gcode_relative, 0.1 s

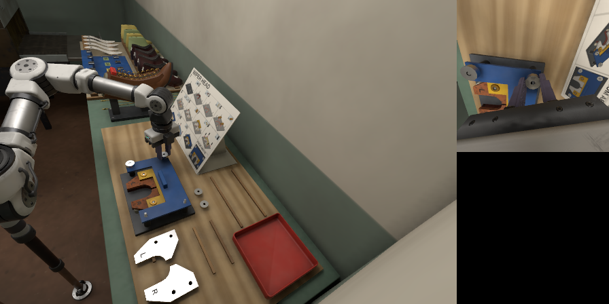R 625 169 92, 0 0 -100, 90 44 0, 27. Base. Camera 533 -443 649, 39 65 -65, 91 -40 15

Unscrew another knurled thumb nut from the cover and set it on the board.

G91 G1 X-0.2 Y-0.3 Z0.5 A0.1 B-0.1 C0.7 S0.0
